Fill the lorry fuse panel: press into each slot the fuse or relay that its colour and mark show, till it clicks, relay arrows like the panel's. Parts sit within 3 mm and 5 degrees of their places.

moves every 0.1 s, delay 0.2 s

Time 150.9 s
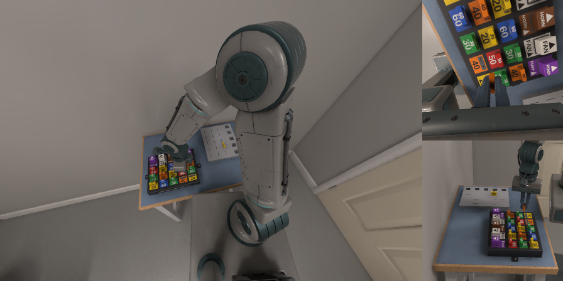C554 R467657317501600500487500599007e514525302

R498511498
hold
hold
hold
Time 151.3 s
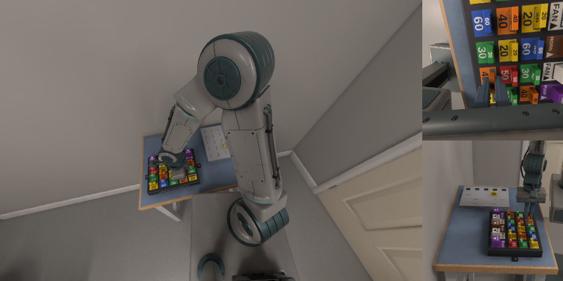C554 R465663315500600499475501597007e510528306

hold
R500503500
R500507500
R500511500
R501513500
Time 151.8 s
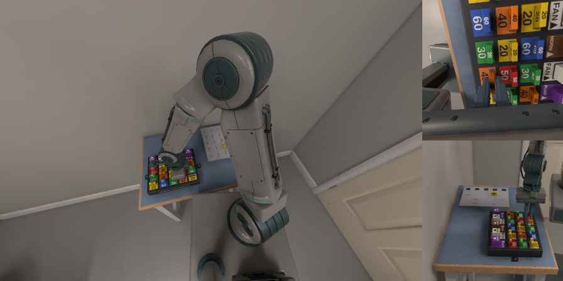C554 R465664315500600499475501597007e509529307

R500514500
R500514500
R500512500
hold
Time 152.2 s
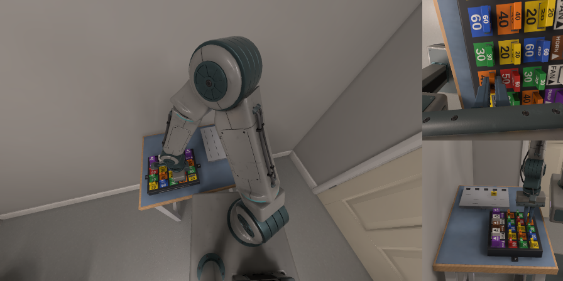C554 R464667315500600500475500597007e505531308

R500512500500500499500
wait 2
R500505501
R500500500
R500499500
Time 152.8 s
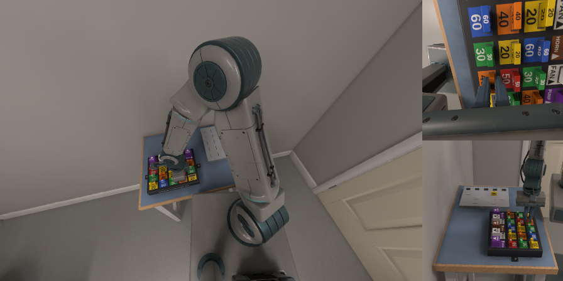C554 R465667315500600500475500597007e506530308

hold
hold
R500499500500500500512
hold
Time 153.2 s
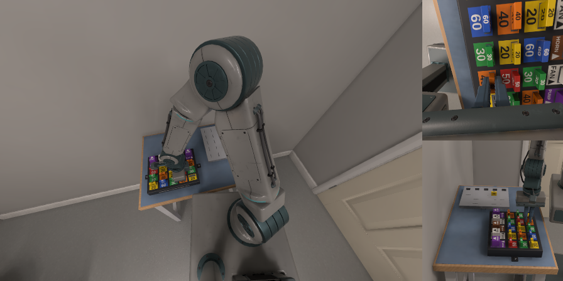C554 R465667315500600500475500597007e506530307

hold
hold
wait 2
R501485501
R504472503500501500500
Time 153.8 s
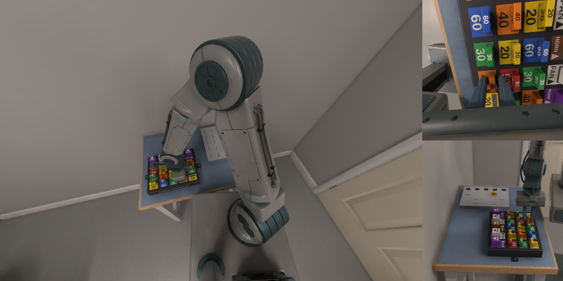C554 R465666315500600500475500597019e506530307

R517473515500509500500
R531484529500518500500
R539493537500526500500
R542498538500531500503
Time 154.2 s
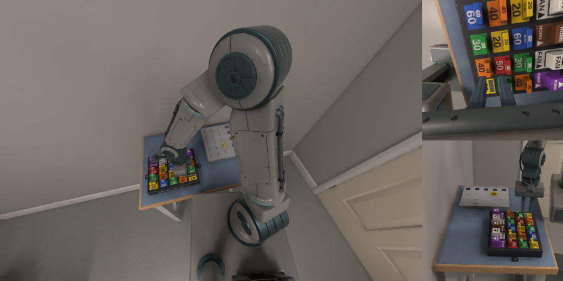C554 R471657321500600500488500599019e517525303

R541500539500533500500
R541500539500534500500
R541500538500534500500
R541500538500533500500
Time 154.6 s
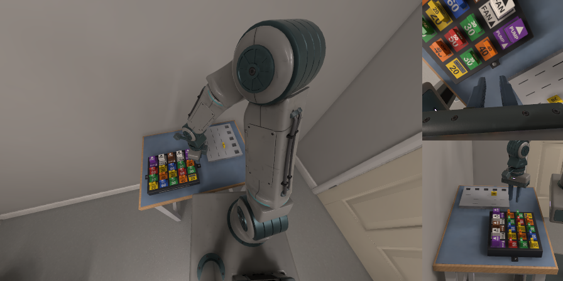C554 R488656338500600500535500594022e524524304

R541500539500533500500
R541501539500533499500
R540506537500533499500
R537512535501533499500
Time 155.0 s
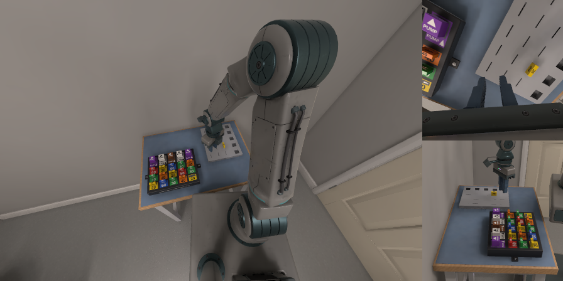C554 R505656355499600499575501566022e530526310

R526519525501529500500
R514523513500523500500
R505516505500514500500
R501506501
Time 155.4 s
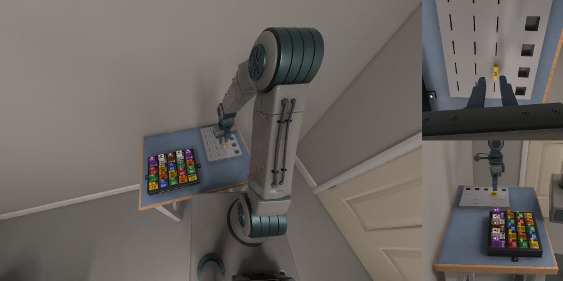C554 R517664366500600499596501529022e531531319

R500500500
hold
R500501500
R500509499
